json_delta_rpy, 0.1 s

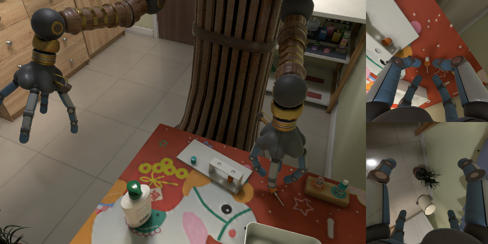R 707 -300 199, 50 -5 -87, 54 -76 35, 195, tips 0 -110 179, 110 0 179, 0 109 179, -110 0 179. L 441 370 75, 11 14 -98, -99 -5 -12, 49, tips 0 34 179, 34 0 179, 0 -34 179, -34 0 179. Base. Camera 1004 375 762, -63 -36 -69, -50 87 0

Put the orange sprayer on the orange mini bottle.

{}
